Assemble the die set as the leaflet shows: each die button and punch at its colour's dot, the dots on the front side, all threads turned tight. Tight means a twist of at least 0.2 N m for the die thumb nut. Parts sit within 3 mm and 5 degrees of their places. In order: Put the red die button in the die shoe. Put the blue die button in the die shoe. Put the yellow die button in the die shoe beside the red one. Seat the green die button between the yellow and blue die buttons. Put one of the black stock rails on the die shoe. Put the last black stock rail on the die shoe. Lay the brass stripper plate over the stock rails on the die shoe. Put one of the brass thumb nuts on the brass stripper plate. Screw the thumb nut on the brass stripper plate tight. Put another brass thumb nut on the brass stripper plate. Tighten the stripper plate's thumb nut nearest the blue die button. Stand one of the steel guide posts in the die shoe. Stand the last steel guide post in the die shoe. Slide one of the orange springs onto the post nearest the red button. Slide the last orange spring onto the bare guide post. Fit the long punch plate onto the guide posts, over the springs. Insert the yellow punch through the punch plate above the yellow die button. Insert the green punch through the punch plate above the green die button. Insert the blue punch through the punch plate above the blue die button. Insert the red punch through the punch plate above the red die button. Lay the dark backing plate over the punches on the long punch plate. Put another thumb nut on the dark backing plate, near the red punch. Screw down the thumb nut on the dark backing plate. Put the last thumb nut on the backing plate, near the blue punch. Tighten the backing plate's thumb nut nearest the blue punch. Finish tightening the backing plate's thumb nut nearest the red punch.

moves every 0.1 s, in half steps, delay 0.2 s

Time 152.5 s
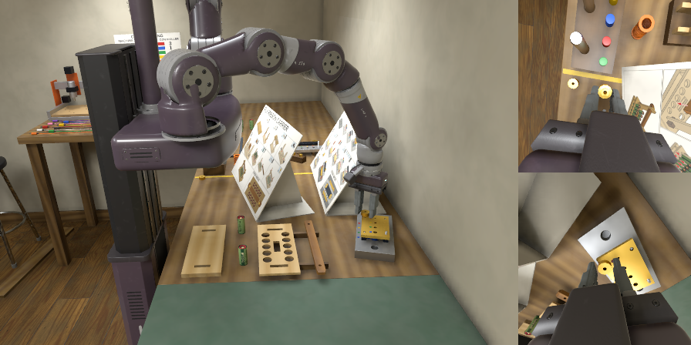C522 R571641508500600501591501459031e533530487 L457637613499595531600500501024e457513596

R499498498499384498500
R499498498499382498500
R499498498502382499500
R499498498502384499500
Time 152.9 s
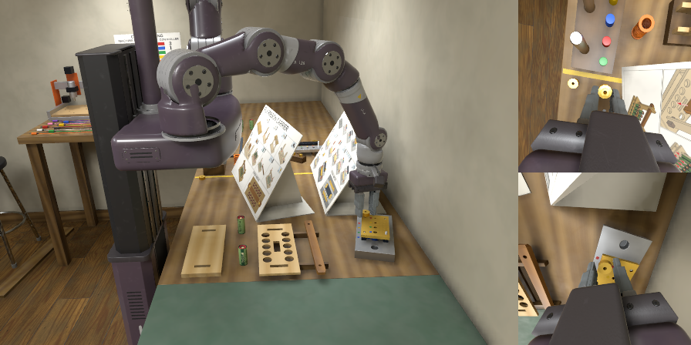C522 R571642508500600500590500544031e533530487 L457637613499595531600500501024e457513596

R499498498500384497500
R499498498499382498500
R499498498499390498500
R497498497502432499500
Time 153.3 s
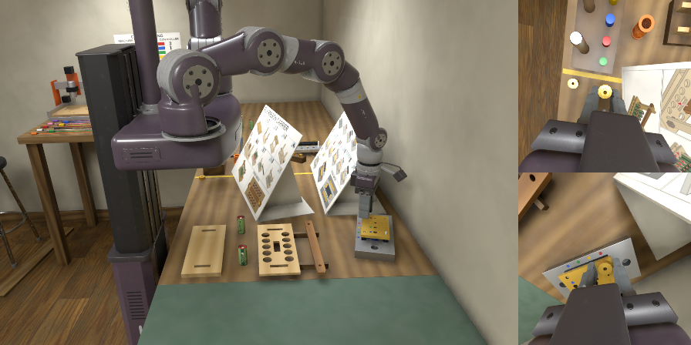C522 R571641508500600500524500597031e532530487 L457637613499595531600500501024e457513596

R497498497502474499500
hold
hold
R499498498500550500489
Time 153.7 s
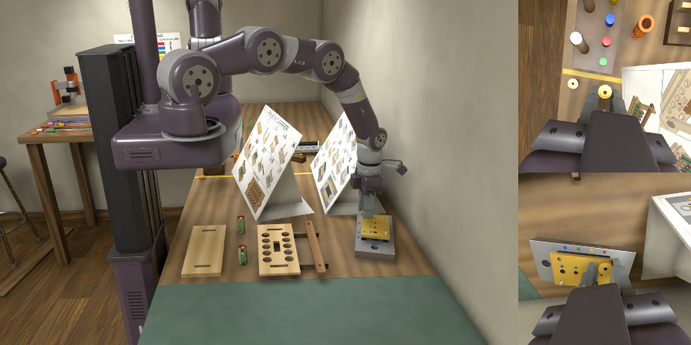C522 R571641508500600501493499600031e532530487 L457637613499595531600500501024e457513596

R499498498501598502500
R499500498501616502500
R497500497500618503500e504500502
R497500497500616503500
